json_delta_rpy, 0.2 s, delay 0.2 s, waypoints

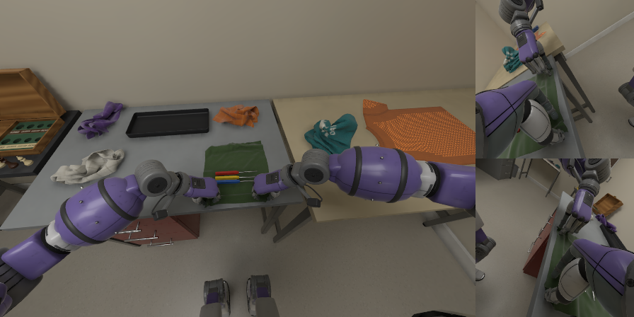R 338 -110 815, 0 -1 -100, 18 98 0, 14, tips 14 24 126, 15 63 126, 6 43 74, -10 40 66. L 340 73 815, 0 1 -100, -17 98 0, 12, tips 14 -26 125, 15 -63 125, 7 -44 75, -10 -40 66. Base. Head -5 55. Camera 141 -6 1343, 57 -5 -82, -9 -100 0

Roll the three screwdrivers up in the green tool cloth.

{"right": {"position": {"x": -1.5, "y": 6.1, "z": -4.0}, "rotation": {"roll": 0.4, "pitch": 0.1, "yaw": 0.0}, "grip": 0.00, "thumb": {"thumb_x": 0.7, "thumb_y": 12.8, "thumb_z": -0.7}, "index": {"index_x": 1.5, "index_y": -9.9, "index_z": 0.0}, "middle": {"middle_x": -0.1, "middle_y": 0.1, "middle_z": 0.2}, "ring": {"ring_x": 0.0, "ring_y": 0.0, "ring_z": 0.1}}, "left": {"position": {"x": -0.5, "y": -6.0, "z": -4.0}, "rotation": {"roll": -0.4, "pitch": 0.1, "yaw": 0.9}, "grip": 0.00, "thumb": {"thumb_x": 1.3, "thumb_y": -9.2, "thumb_z": -0.4}, "index": {"index_x": 0.5, "index_y": 6.9, "index_z": 0.9}, "middle": {"middle_x": -0.1, "middle_y": 0.0, "middle_z": -0.6}, "ring": {"ring_x": 0.0, "ring_y": 0.1, "ring_z": -1.5}}, "base": {"forward": 0.0, "left": 0.5, "turn_left": 0.0}}
